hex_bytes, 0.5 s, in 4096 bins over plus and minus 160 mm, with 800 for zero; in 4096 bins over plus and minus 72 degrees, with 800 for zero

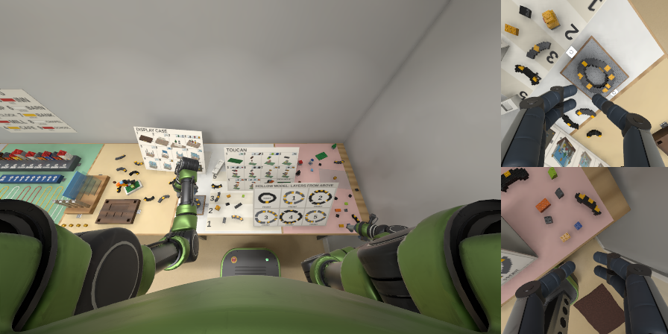R 531 887 148, 19 98 10, 85 -11 -51, 26, tips 0 -22 145, 12 21 147, -12 21 147. L -339 874 352, 0 100 -1, -79 -1 -61, 22, tips 0 20 146, 12 -19 147, -12 -19 147. Base. Head 0 59. Camera 1006, 0 86 51, 100 0 0

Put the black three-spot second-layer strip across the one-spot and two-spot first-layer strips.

9108838CA77085B356CBD8008008008008008008008008007FE7FF80480380180BD3E800800800800800800800800800800800800800800
